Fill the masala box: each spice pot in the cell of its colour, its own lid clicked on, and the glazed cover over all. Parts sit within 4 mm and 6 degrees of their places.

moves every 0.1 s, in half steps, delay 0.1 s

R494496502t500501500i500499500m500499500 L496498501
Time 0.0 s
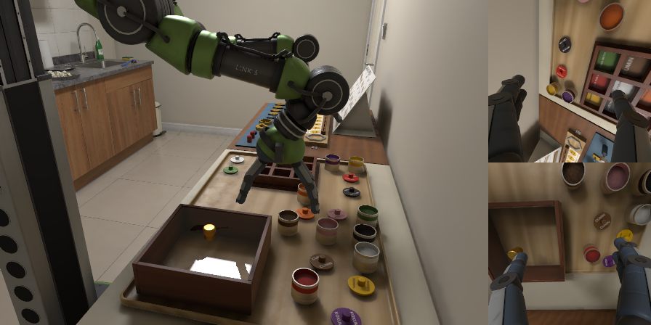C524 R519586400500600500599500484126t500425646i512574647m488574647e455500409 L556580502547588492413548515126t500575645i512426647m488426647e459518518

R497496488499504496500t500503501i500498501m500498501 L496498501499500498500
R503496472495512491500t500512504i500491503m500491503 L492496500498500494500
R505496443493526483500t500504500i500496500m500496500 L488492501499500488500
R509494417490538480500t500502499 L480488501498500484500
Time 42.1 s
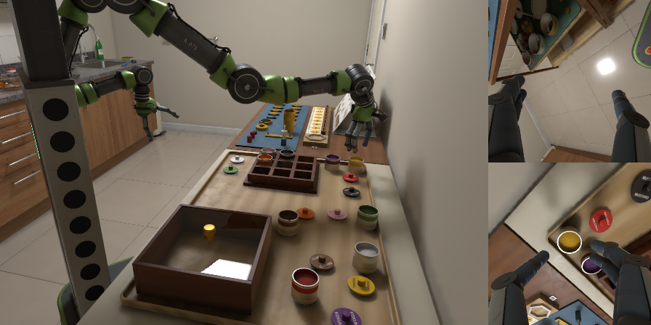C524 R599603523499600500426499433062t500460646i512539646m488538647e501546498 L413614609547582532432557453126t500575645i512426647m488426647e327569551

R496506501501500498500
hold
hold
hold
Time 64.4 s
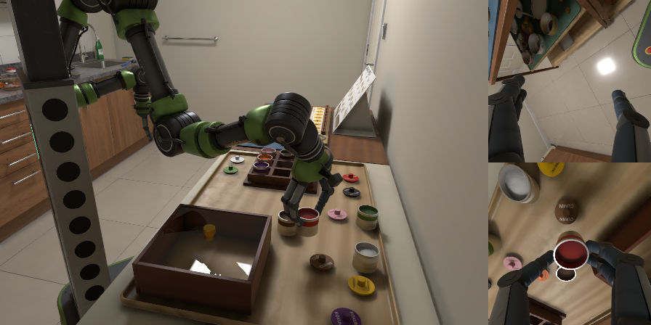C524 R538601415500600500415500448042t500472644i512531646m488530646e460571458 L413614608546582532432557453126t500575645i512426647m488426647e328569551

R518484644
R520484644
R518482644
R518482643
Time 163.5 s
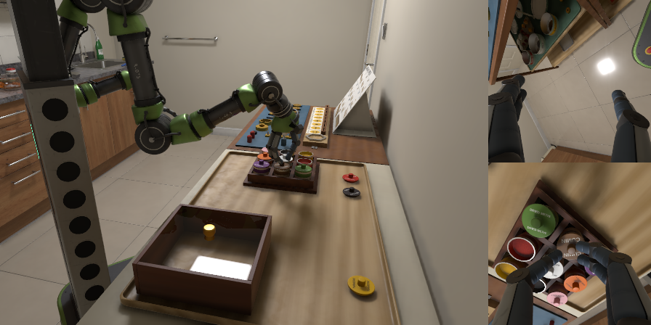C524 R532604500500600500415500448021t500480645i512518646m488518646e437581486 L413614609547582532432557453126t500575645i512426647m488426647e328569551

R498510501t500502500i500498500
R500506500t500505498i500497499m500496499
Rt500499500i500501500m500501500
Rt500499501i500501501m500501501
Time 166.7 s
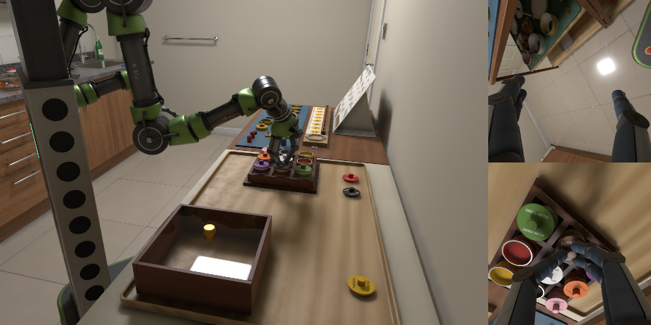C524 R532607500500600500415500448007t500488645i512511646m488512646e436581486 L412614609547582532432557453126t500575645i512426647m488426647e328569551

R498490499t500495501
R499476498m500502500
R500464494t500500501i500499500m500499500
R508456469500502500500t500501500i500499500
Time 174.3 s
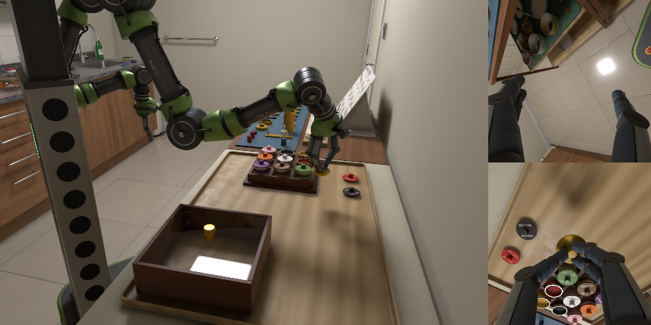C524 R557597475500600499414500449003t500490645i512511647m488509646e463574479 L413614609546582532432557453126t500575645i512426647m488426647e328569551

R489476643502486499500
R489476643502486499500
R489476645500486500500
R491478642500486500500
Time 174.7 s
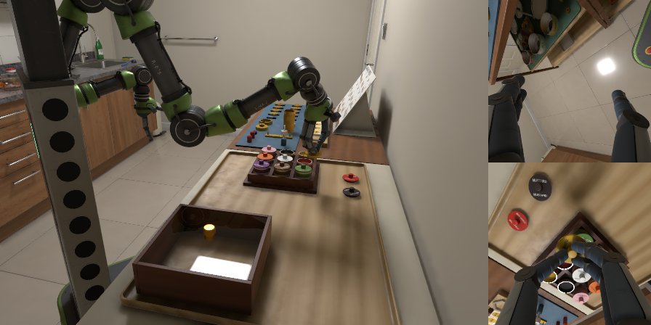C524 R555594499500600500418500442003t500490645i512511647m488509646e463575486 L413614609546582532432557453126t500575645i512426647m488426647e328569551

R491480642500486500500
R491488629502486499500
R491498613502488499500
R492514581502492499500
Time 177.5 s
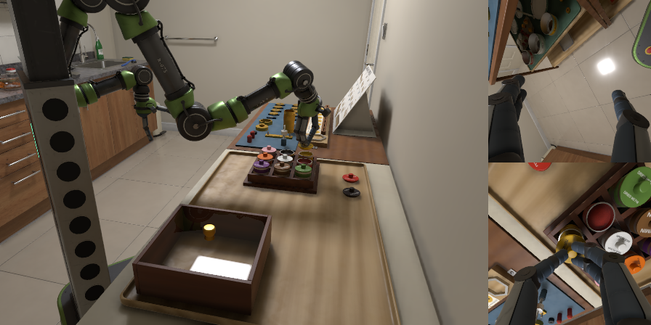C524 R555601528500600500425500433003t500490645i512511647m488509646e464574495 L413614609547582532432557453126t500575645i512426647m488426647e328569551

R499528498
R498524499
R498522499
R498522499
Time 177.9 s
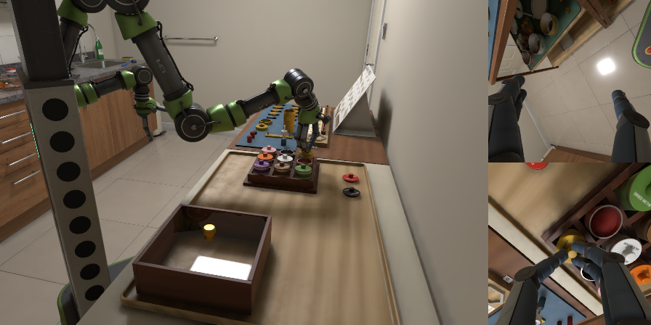C524 R556606528501600500426500433003t500490645i512511647m488509646e462574495 L413614609547582532432557453126t500575645i512426647m488426647e328569551

R498524499
R498530499
hold
hold
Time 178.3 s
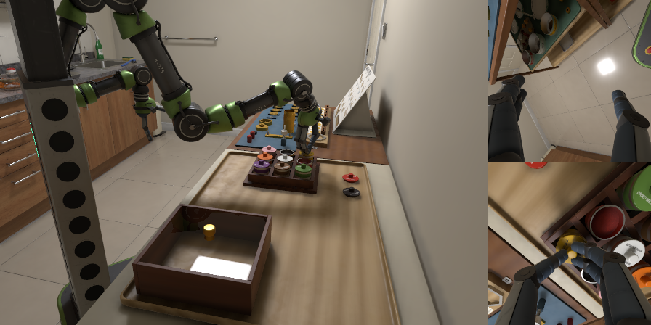C524 R556607528502600500425501433003t500490645i512511646m488509646e462574495 L412614609547582532432557453126t500575645i512426647m488426647e328569551

hold
R498520499
R498514499t500506498i500495499m500496499
R498506499t500502500i500498500m500499500
R498500499t500499500i500501500m500501500
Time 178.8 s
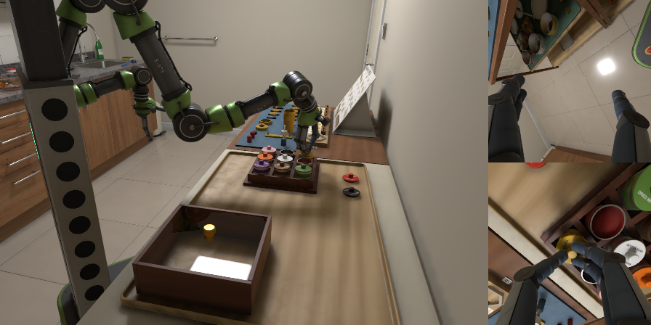C524 R556607528501600500425501433003t500490644i512511646m488509646e462575495 L412614609547582532432557453126t500575645i512426647m488426647e328569551

R498498499t500498500i500502500m500502500
R498494499t500497500i500503500m500503500
R498492499m500502500
R498486499
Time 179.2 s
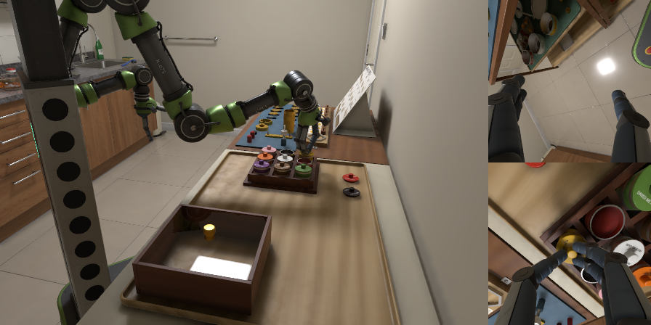C524 R556607528501600500426500433007t500488645i512513646m488511646e462575495 L413614609546582532432557453126t500575645i512426647m488426647e328569551

R499474498m500501500
R505460496i500499500
R528454482500498500500t500499500m500501500
R556456463500496500500t500495500i500503500m500505500
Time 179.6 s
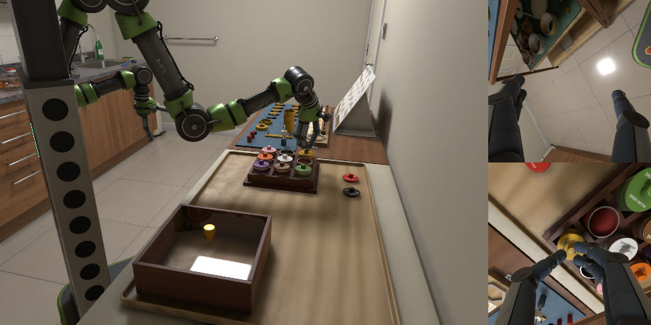C524 R556603527501600500426500433009t500487645i512514646m488512646e463574495 L413614609547582532432557453126t500575645i512426647m488426647e328569551

R586468444500494500500t500495501m500505501
R607482430500492500500t500495501i500505501m500505501
R615494423500492500500t500494501i500505501m500506501
R617502423500492500500i500505500
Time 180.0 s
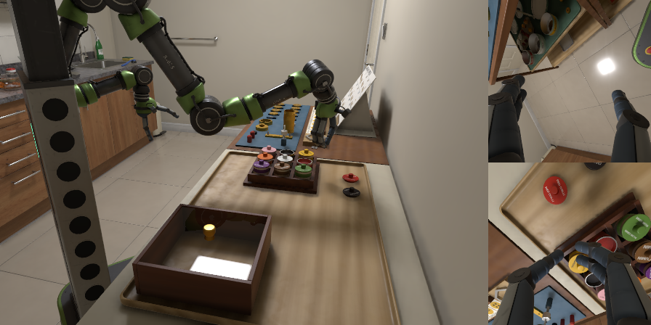C524 R571598518500600500428500431018t500482645i512517646m488517646e474569494 L413614609547582532432557453126t500575645i512426647m488426647e328569551

R604512433500492500500t500495500i500505500m500505500
R584522445
R552532464501496498500
R526536482
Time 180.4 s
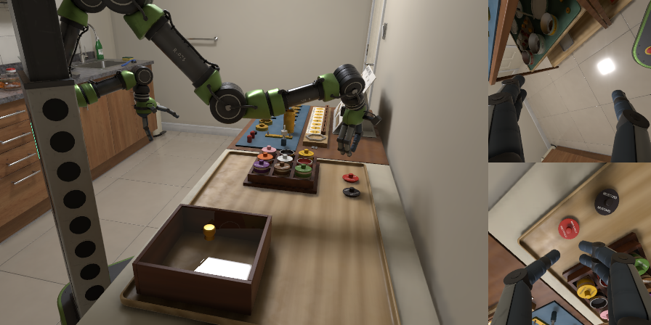C524 R588601508499600500431499428029t500477646i512522647m488522647e489559490 L413614609547582532432557453126t500575645i512426647m488426647e327569551

R507528494
R499518498
hold
R496504501
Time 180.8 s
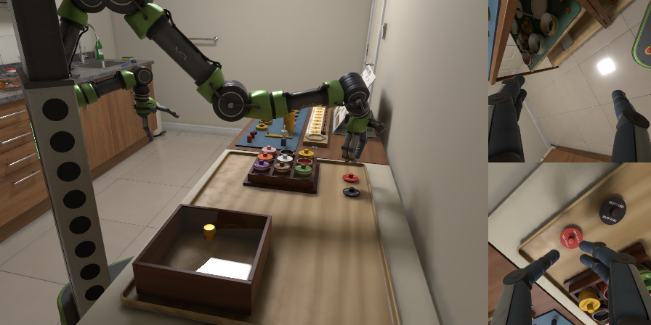C524 R590605506500600500431500427030t500476646i512523647m488523647e492557489 L413614609547582532432557453126t500575645i512426647m488426647e327569551

hold
hold
hold
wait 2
R498514501t500501500m500499500
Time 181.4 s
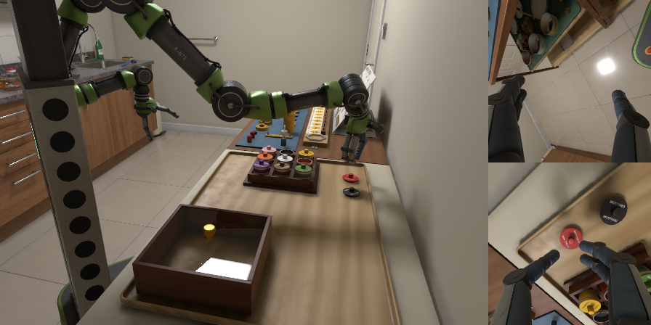C524 R590606506500600500431500427030t500476646i512523647m488523647e491557489 L413614609547582532432557453126t500575645i512426647m488426647e327569551

R498532501t500504499i500497499m500497499
R498550501t500503500i500497500m500497500
R498558501t500502500i500498500
R496554501t500505498i500496499m500496499
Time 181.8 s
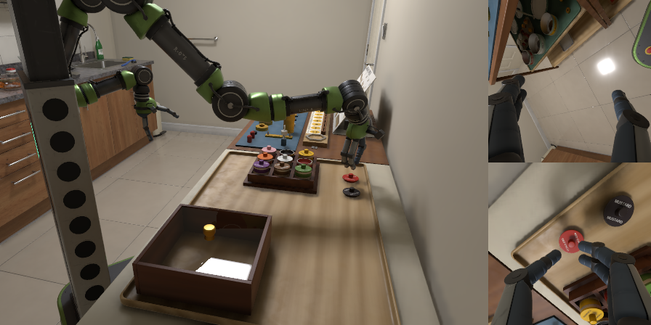C524 R590612506500600500431500427025t500479645i512521646m488520646e491557489 L413614609547582532432557453126t500575645i512426647m488426647e327569551

R496546499500500500500t500505500i500496500m500495500
R498530499i500496500
R498516499i500497501m500497501
Rt500503500i500496500m500496500
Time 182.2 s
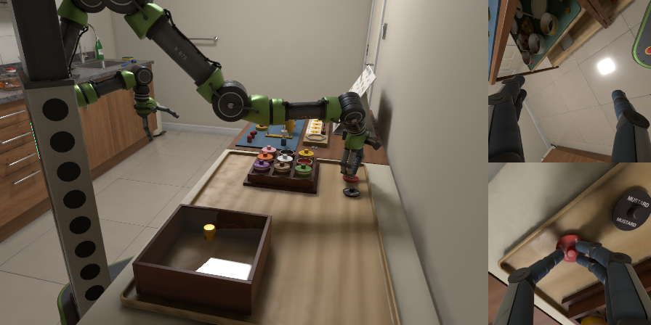C524 R590619506500600500431500427016t500483645i512517646m488516646e492557489 L413614609547582532432557453126t500575645i512426647m488426647e327569551

Rt500504500i500496500m500495500
Rt500504500i500495500m500495500
Rt500504500i500496500m500495500
Rt500502500i500495500m500495500
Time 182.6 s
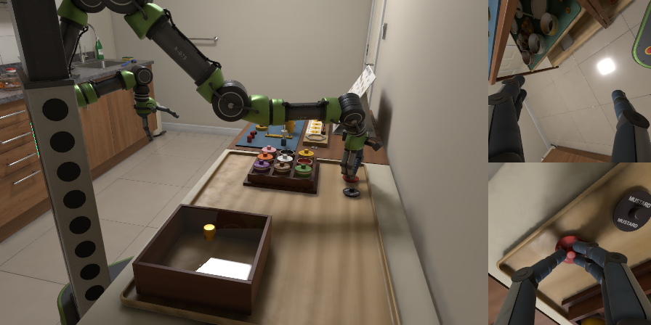C524 R590620506500600500431500427008t500487645i512513647m488512647e492557489 L413614609547582532432557453126t500575645i512426647m488426647e327569551

Rt500499500i500495500m500499500
R498490501i500495500
R498474501t500502499i500499499m500498499
R492444502t500507497i500498498m500495498
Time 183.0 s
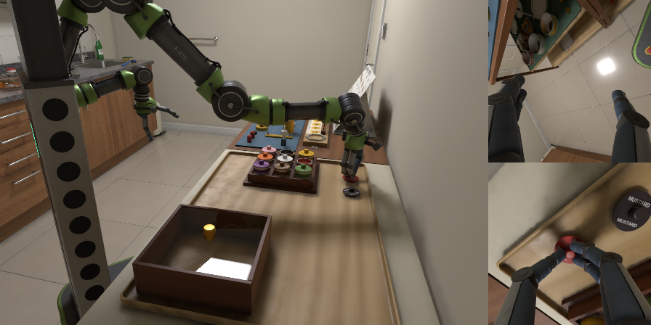C524 R590619506500600500431500427007t500486646i512509647m488511647e492557489 L413614609547582532432557453126t500575645i512426647m488426647e327569551

R484410502t500509497m500494498
R462390507t500507498i500497499
R437384512i500496499
R409398518t500506497i500495498m500494497
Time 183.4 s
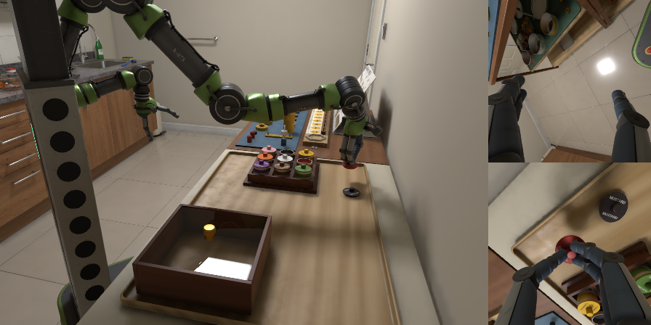C524 R587605507501600500431501427004t500489645i512510646m488510647e489559489 L413614609546582532432557453126t500575645i512426647m488426647e327569551

R385420520t500507497i500494498m500493497
R369444523t500508497
R363462525
R369480523
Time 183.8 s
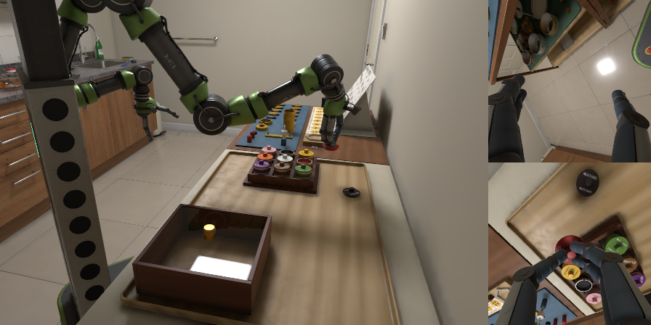C524 R569593510501600500431501427004t500489645i512509646m488510646e478567490 L413614609546582532432557453126t500575645i512426647m488426647e327569551

R387496520
R415512516
R451526510
R476530505
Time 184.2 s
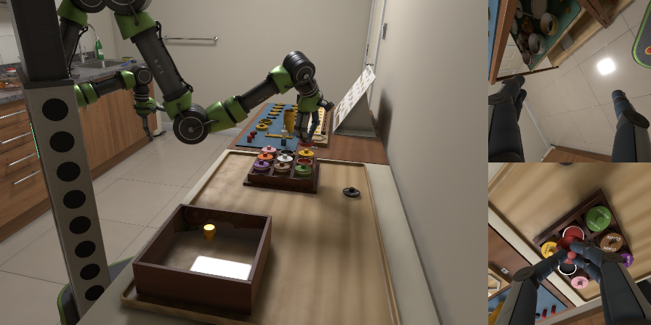C524 R551592513501600500431501427004t500489645i512509646m488510646e463574490 L412614609547582532432557453126t500575645i512426647m488426647e328569551

R492526502
hold
R498506501
R498502499
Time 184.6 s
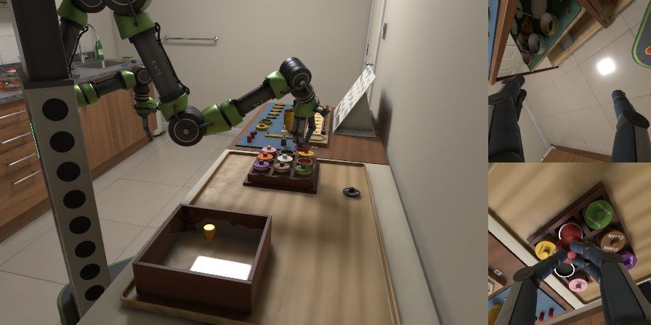C524 R550596514500600500431500427004t500489645i512509646m488510646e460576490 L413614609546582532432557453126t500575645i512426647m488426647e328569551

R498500499
hold
hold
R503506495
R505516490
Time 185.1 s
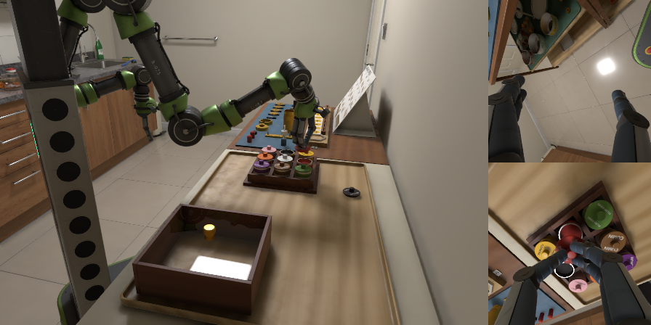C524 R550597514500600500431500427004t500489645i512509646m488510646e459576490 L413614609547582532432557453126t500575645i512426647m488426647e328569551

R509530487
R509538487
R505540490
R502536493
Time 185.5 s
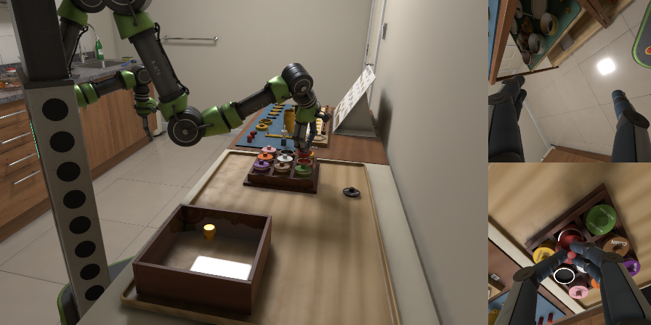C524 R551601512500600500431500427004t500489645i512509646m488510646e459576490 L413614609547582532432557453126t500575645i512426647m488426647e328569551

R499530496
R498524499
R496522501
R496520501
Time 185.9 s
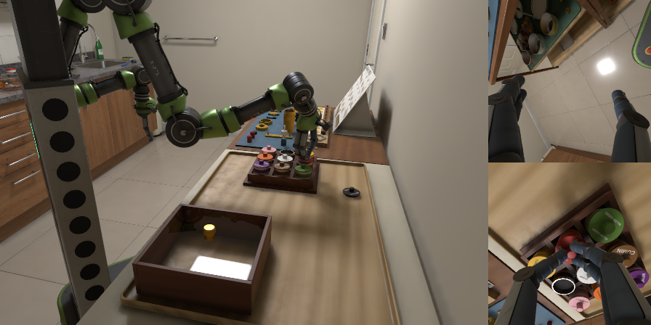C524 R552606511500600500431500427003t500489645i512509646m488510646e458576489 L413614609547582532432557453126t500575645i512426647m488426647e328569551

R496524501
R498530501
R498530499
R498530499
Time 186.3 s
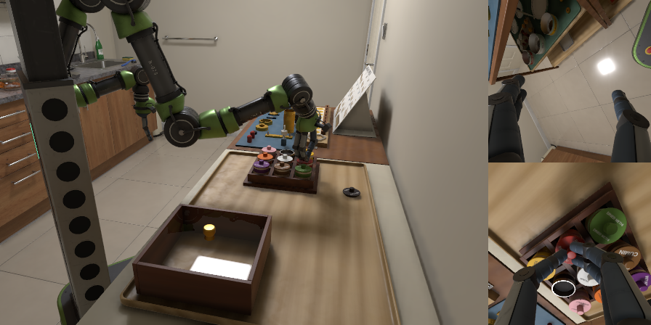C524 R552607511501600500431501427003t500489645i512509646m488510646e457576489 L412614609547582532432557453126t500575645i512426647m488426647e328569551

hold
hold
R498522499
R498516499
R498508499t500504498i500497499m500496499
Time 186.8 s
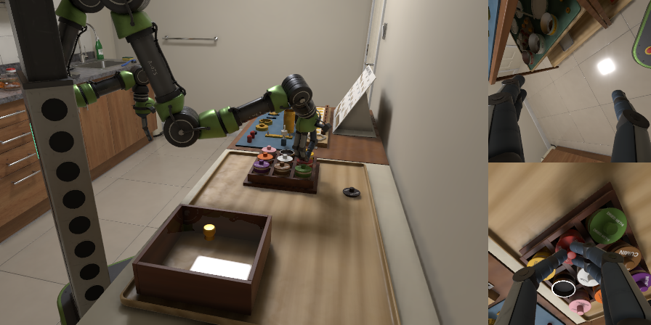C524 R552607511501600500431501427003t500489644i512509646m488510646e458576489 L412614609547582532432557453126t500575645i512426647m488426647e328569551

R496502499499500502500t500499500i500502500m500501500
R496498499t500495501i500506501m500505501
R496496501t500495501m500506501
R498492501t500495501i500506501m500506501
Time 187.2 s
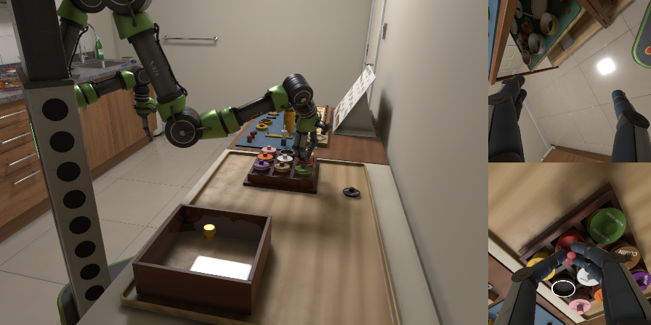C524 R552607511500600500431500427007t500487645i512511646m488511646e458577489 L413614609546582532432557453126t500575645i512426647m488426647e328569551

R498488501t500496501i500505501
R498478499t500498501i500502500m500502500
R501466496t500500501m500499500
R516458483t500501500i500499500m500499500
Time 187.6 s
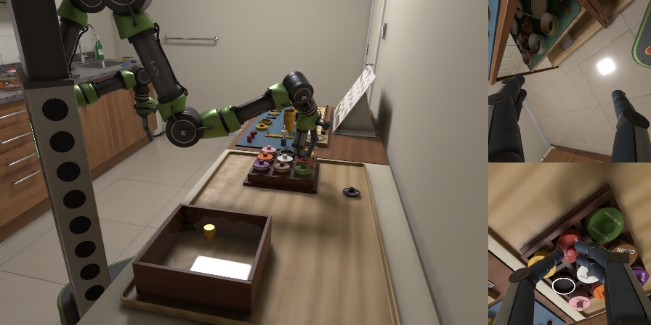C524 R552605511500600500431500427016t500483646i512516647m488516647e458576489 L413614609547582532432557453126t500575645i512426647m488426647e328569551

R536456465
R559464444
R577476426t500497500i500502500m500503500
R588488416
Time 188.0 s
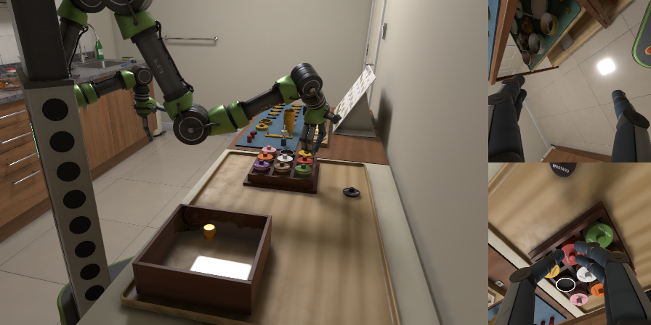C524 R558599505500600500431500427015t500484646i512515647m488515647e464574488 L413614609547582532432557453126t500575645i512426647m488426647e328569551

R593494411t500496500i500503500m500504500
R591500411t500496500i500504500m500504500
R588506415i500504500
R573516429t500496500i500505500m500504500
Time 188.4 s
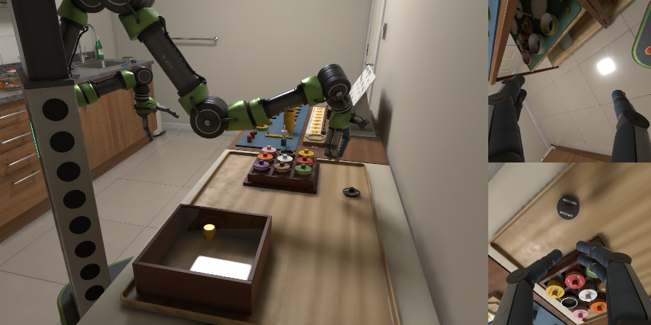C524 R574598491499600500431500427023t500479646i512519647m488520647e478567484 L413614609547582532432557453126t500575645i512426647m488426647e328569551

R557524444
R534530467
R516532483
R503526495
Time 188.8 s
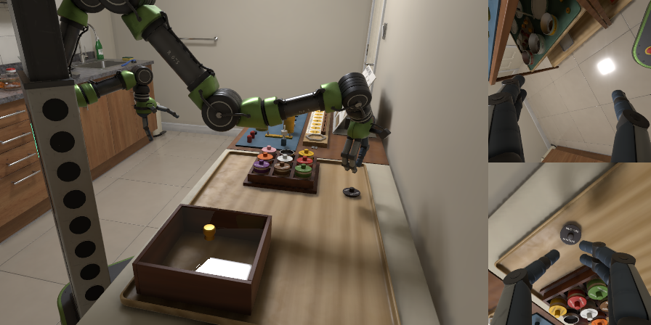C524 R584603482499600500431500427030t500476646i512523647m488523647e487561479 L413614608547582532432557453126t500575645i512426647m488426647e328569551

R498516501
R496508501
hold
hold
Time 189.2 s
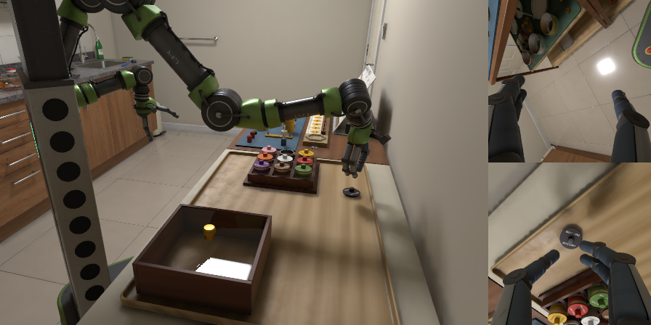C524 R584606482500600500431500427030t500476646i512523647m488523647e487561479 L413614609547582532432557453126t500575645i512426647m488426647e328569551

hold
R498498501
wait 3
R496514501t500503499i500498499m500498499
R496532501t500506498i500495499m500495499
R496550501t500502500i500499500m500499500
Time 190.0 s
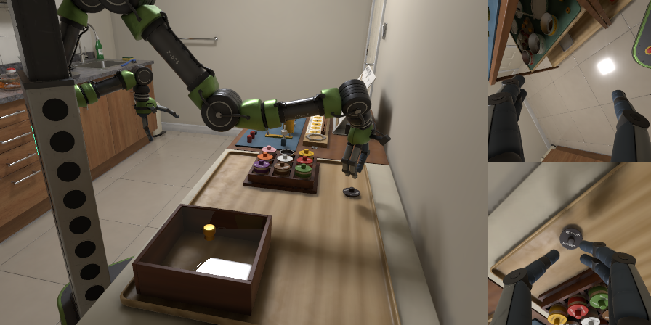C524 R584606482500600500431500427029t500476646i512523647m488523647e487561479 L413614609547582532432557453126t500575645i512426647m488426647e328569551

R496558501t500503499i500497499m500497499
R496556501t500498501i500501501m500501501
R496546501t500502500i500498500m500498500
R498530501
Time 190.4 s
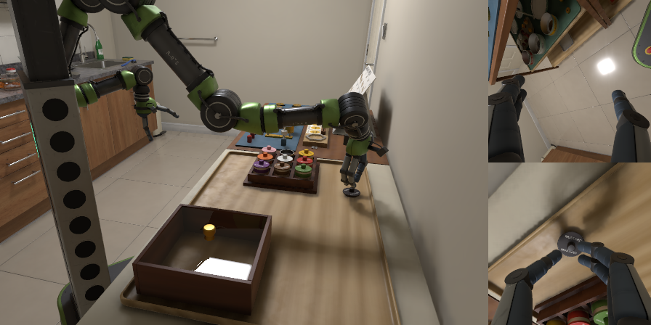C524 R584616482500600500431500427023t500480645i512520646m488520646e486561479 L413614609547582532432557453126t500575645i512426647m488426647e328569551

R498516501t500504500i500495500m500495500
Rt500504500
Ri500496500m500496500
Rt500504500i500495500m500495500
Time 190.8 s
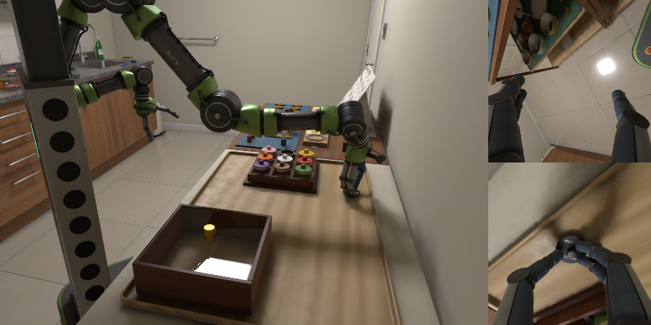C524 R584620482500600500431500427017t500483645i512517646m488517646e486561479 L413614609547582532432557453126t500575645i512426647m488426647e328569551

Rt500504500i500495500
Ri500495500m500496500
Rt500504500i500495500m500495500
R496490501t500504500i500495500
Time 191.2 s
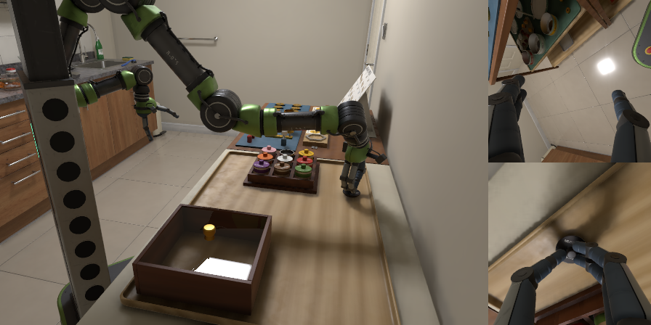C524 R584620482500600500431500427009t500487645i512512647m488512646e486561479 L413614609547582532432557453126t500575645i512426647m488426647e328569551

R496474501t500499500i500499500m500495500
R492446509t500502499i500498499m500498499
R483414520t500505498i500496498m500496498
R462400542t500508497i500495498
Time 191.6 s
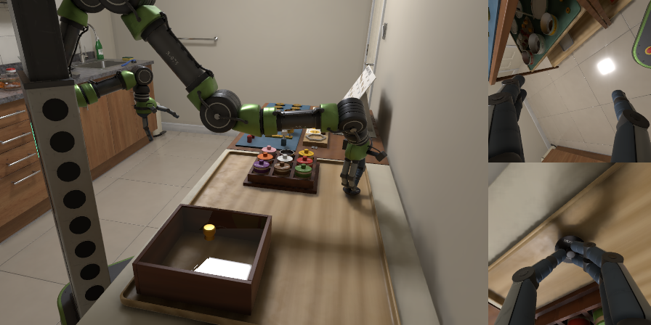C524 R584617482500600500431500427006t500487646i512510647m488509647e485562479 L413614609546582532432557453126t500575645i512426647m488426647e328569551

R439404563t500506497i500497498
R420424583t500506497i500496498m500496498
R411444596i500495498m500495498
R404458602t500507498i500494498
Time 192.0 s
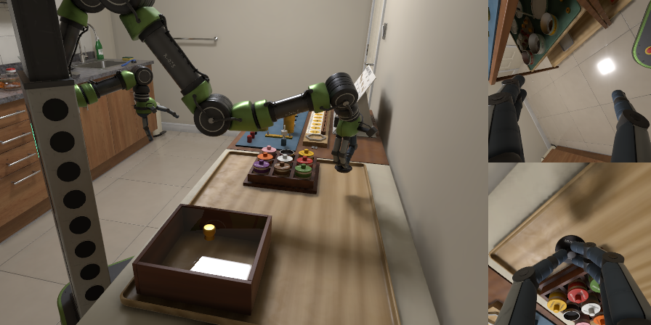C524 R576602491501600500431500427004t500489644i512510646m488510647e479566483 L413614609546582532432557453126t500575645i512426647m488426647e328569551

R403466605m500494498
R401468605
R402470607
R403472605
